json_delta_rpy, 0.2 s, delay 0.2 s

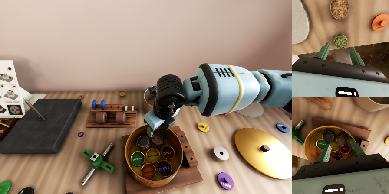R 428 -45 133, 10 8 -99, 60 -80 -1, 62. L 214 788 75, 0 0 -100, -38 -93 0, 62. Base. Head 0 44. Camera 166 0 555, 72 0 -69, 0 -100 0

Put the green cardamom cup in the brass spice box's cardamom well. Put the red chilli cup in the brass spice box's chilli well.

{"right": {"position": {"x": 10.1, "y": -36.6, "z": 0.0}, "rotation": {"roll": -0.3, "pitch": 0.7, "yaw": -7.8}}}
